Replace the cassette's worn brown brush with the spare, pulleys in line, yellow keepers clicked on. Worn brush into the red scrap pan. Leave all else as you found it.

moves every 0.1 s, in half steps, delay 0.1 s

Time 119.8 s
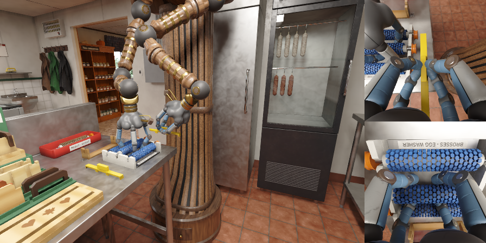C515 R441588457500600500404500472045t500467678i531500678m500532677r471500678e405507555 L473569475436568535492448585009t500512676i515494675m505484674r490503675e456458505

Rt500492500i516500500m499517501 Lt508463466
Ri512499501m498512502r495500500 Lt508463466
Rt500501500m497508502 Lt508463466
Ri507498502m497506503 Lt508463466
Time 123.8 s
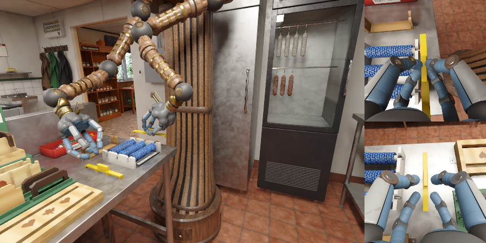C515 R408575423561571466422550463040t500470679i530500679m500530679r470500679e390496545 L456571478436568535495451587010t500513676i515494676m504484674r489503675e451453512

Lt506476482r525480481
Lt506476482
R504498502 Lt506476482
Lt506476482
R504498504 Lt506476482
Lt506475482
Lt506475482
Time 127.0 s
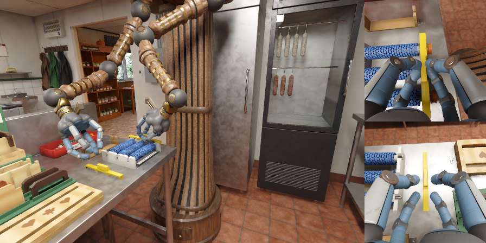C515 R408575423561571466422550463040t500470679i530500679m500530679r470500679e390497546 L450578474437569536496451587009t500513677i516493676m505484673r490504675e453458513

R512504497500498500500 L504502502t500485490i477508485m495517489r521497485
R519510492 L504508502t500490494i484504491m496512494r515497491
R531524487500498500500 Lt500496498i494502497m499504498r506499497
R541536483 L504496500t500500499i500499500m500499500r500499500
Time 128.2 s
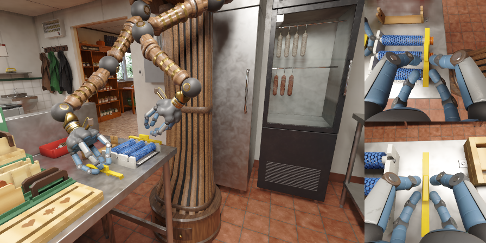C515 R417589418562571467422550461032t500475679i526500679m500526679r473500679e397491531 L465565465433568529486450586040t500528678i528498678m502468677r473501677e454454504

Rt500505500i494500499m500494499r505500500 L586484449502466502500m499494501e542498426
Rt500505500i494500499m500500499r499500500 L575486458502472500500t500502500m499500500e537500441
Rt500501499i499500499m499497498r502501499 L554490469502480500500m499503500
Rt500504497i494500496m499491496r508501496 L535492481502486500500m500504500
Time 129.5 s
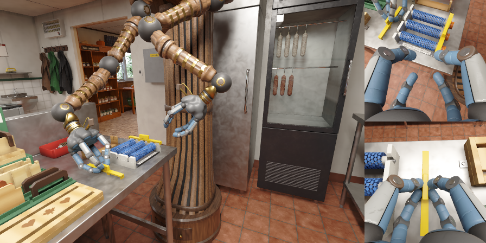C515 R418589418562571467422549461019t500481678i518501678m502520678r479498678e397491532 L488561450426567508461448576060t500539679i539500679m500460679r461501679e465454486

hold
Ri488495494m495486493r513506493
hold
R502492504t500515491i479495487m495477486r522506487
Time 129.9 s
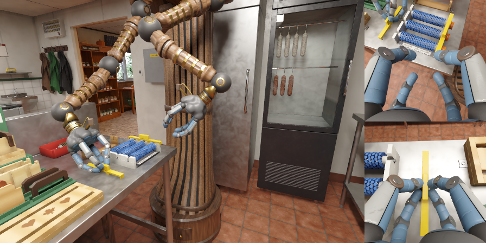C515 R418589418562571467422549461019t500481678i518501678m502520679r479498678e397491532 L487561450426567508461448576060t500539679i539500679m500460679r461501679e465454486

R502480504t500523485i468495477m495466476r533505477e490496501
R502466506t500524484i467495476m495465475r535505476e485502513
R503452508i467492477m492470479r532507477e486508521
R505440516498500500500t500521486i468491477e487516535
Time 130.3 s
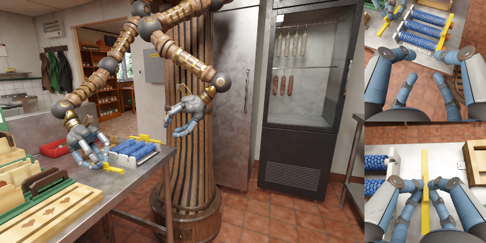C515 R418585418562572467422549461012t500484676i516504677m504515676r482497677e395493535 L488561450426567508461448576060t500539679i539500679m500460679r461501679e465454486

R510430525e488524551
R515440539496500500500i468490476m491470478r533508476
R520466552492500503500
R523486554492500503500i468489476r533509476
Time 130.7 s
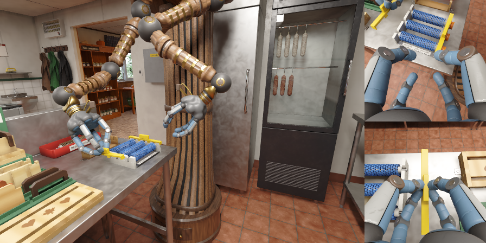C515 R419573421561572466421548461011t500484676i516504677m504515676r482497677e393500549 L487561450426567508461448576060t500539679i539500679m500460679r461501679e465454486

R520496543 L502498502
R512500525498500500500i468488476m490470478
hold
Rt501521486i468487476m489471479r533510476
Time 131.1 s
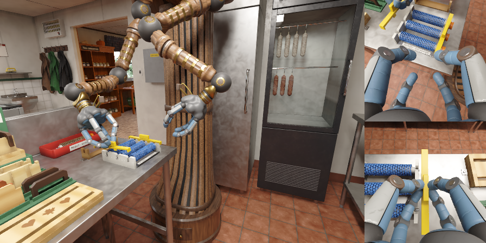C515 R422570432559571462420545459011t500484676i516503677m504515676r482497677e398507561 L488561451426567508461448576060t500539679i539500679m500460679r461501679e465454486

hold
Rt501521486i468486476r533511475
hold
R504498504t501521486i468485476m488471479r534511475
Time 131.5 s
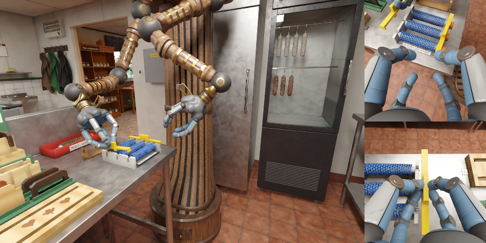C515 R422571431559571462420545459012t500484676i516503677m504515676r482497677e399507561 L487561450426567508461448576060t500539679i539500679m500460679r461501679e465454486

R509502507502500504500
R515506513503500508500
R523510516505500510500t501521486i468483476m487471479r534512475
R528514518507502511500t501521485r534513474
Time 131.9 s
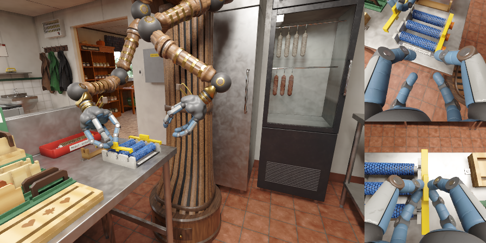C515 R424572433557574463419543460012t500484676i516503677m504515676r482497677e400508562 L487561450426567508461448576060t500539679i539500679m500460679r461501679e465454486

R519520514505502510500t501522485m486471479
R509524507t501522485i468482475
R502524502t501521486
R500524502t501521486i468481475m485472479
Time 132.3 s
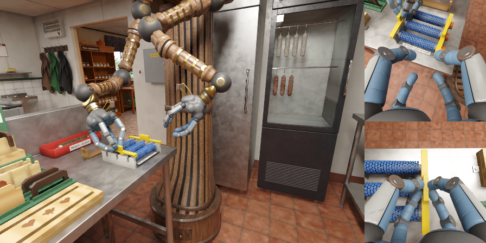C515 R427576435552578465416539462012t500484676i516503677m504515676r482497677e403509563 L488561451426567508461448576060t500539679i539500679m500460679r461501679e465454486

R500522502t502521486r535514473e491494491
R502524504t502521486m484472480e491494489
R502532504i467498476m496469477r532503477e495494488
R504538504e497496486
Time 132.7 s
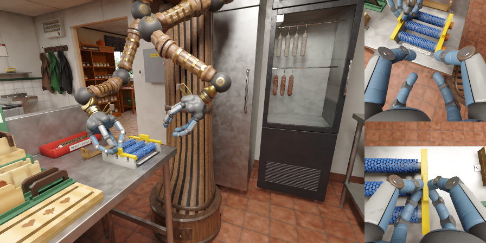C515 R427580435553577464417540461011t500483676i516501677m505514676r483496676e402509563 L488561451426567508461448576060t500539679i539500679m500460679r461501679e465454486

R506536501
Rm492473481r528507480
hold
hold
R510516501
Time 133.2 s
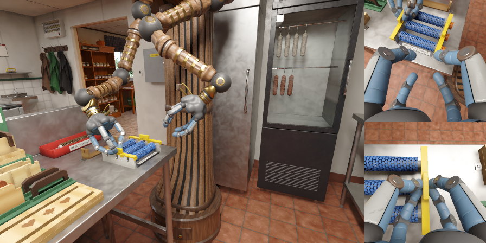C515 R426581435553577464417539461008t500483677i517501677m509511673r486492674e402508562 L487561451426567508461448576060t500539679i539500679m500460679r461501679e465454486

R510506501
R510494501
R510486501
R508486501
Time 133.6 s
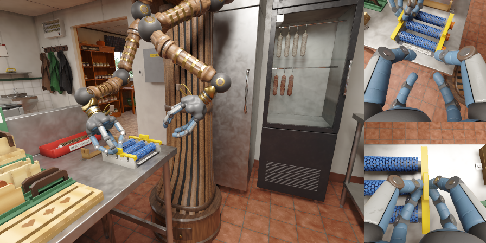C515 R427580435552578465416539462009t500484676i517502677m508512674r487493674e402509563 L487561450426567508461448576060t500539679i539500679m500460679r461501679e465454486

hold
hold
hold
hold
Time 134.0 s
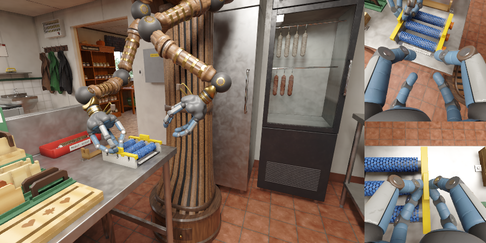C515 R427579435552578465416539462009t500484676i517502677m508512675r487493674e403509563 L488561450426567508461448576060t500539679i539500679m500460679r461501679e465454486

R500500502
R502504502t500516490i473498482m496478485r520504486
Rt500506497i490499495m498492496r507502496
R502496504t500499500i501500500m500501500r499500500
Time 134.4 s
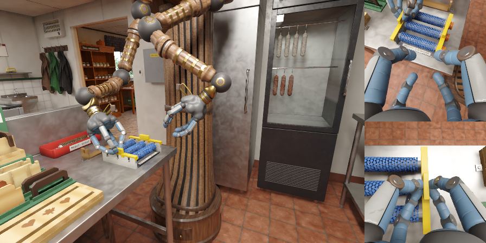C515 R427580435552578465416539462009t500484676i517502678m508512675r487493674e403509563 L487561450426567508461448576060t500539679i539500679m500460679r461501679e465454486

Rt500499500
Rt500498499i501500499m500501499r498500500
Rt500498499i501500499m500501499r498500500
Rt500494500i505499499m498507500r493501501
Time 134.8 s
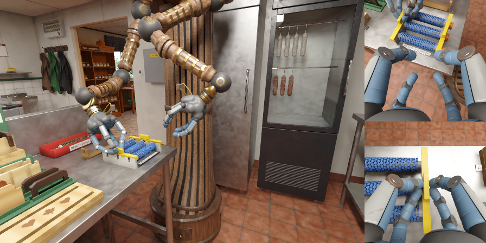C515 R428580435553578465416539462015t500481677i521503678m509515675r485493675e403509563 L488561451426567508461448576060t500539679i539500679m500460679r461501679e465454486

Rt500489502i509498500m496511503r489504503
Rt500492502m494511503r489505503
Rm495508503r492505503
R500498504t500499501i502499501m496505502r493504503
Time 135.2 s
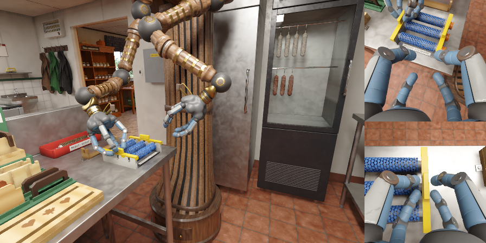C515 R427580435553578465416539462033t500472678i528501678m504524677r477496676e402509563 L487561450426567508461448576060t500539679i539500679m500460679r461501679e465454486

R495488506r493503503
R487474509t500499500r493503502
R473454516r498501501
R460440529500502498500t500497500i502500500m499503500r498499500
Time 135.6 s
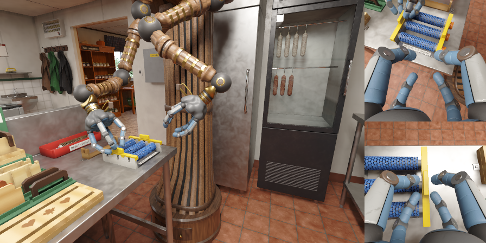C515 R426577436553578465416539462039t500471679i530500679m501529679r469501679e402509564 L487561450426567508461448576060t500539679i539500679m500460679r461501679e465454486

R444446549498514494500t500492500i508500500m499509500r494499499
R431462568497524490500t500491500i509500500m500510500r492499499e538526567
R426474578497528486500t500493500r493500500
R426478578497530484500
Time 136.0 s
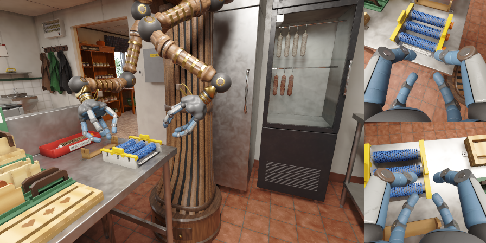C515 R411565448551574457414543472056t500462679i537500679m500537679r463500678e408514575 L487561450426567508461448576060t500539679i539500679m500460679r461501679e465454486

R434482572497528486500
R441486563497524488500
R458490546499518492500
R472492530500512494500
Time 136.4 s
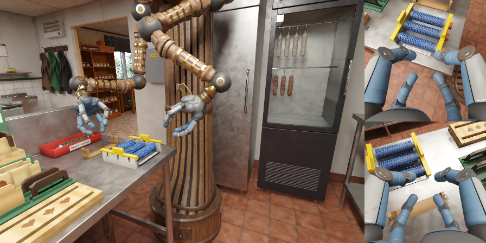C515 R397562462548568444415551488060t500460679i539500679m500540679r461500679e423518585 L487561451426567508461448576060t500539679i539500679m500460679r461501679e465454486

R487496515
R499498506
hold
hold
hold
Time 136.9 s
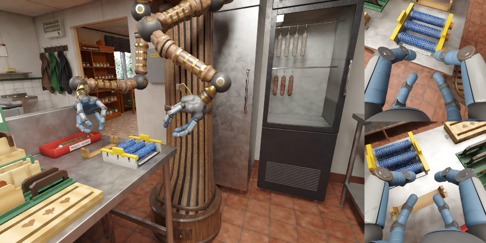C515 R394561465548567443415552490060t500460679i539500679m500540679r461500679e427518586 L487561450426567508461448576060t500539679i539500679m500460679r461501679e465454486

hold
R502500502
R502500500
hold
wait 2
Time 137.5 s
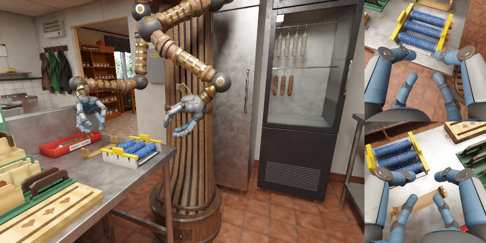C515 R394561464548567443415552490060t500460679i539500679m500540679r461500679e426518586 L487561450426567508461448576060t500539679i539500679m500460679r461501679e465454486

hold
hold
hold
hold
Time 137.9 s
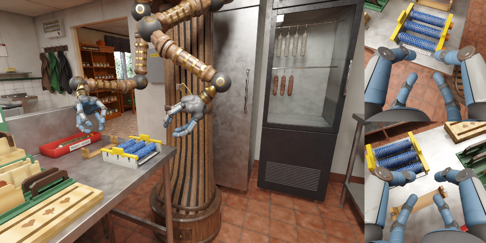C515 R394561464548567443415552490060t500460679i539500679m500540679r461500679e426518586 L487561450426567508461448576060t500539679i539500679m500460679r461501679e465454486

hold
hold
hold
hold
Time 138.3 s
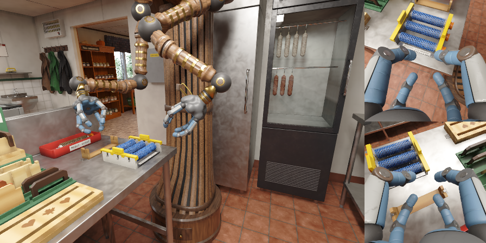C515 R394561464548567443415552490060t500460679i539500679m500540679r461500679e426518586 L487561450426567508461448576060t500539679i539500679m500460679r461501679e465454486

done
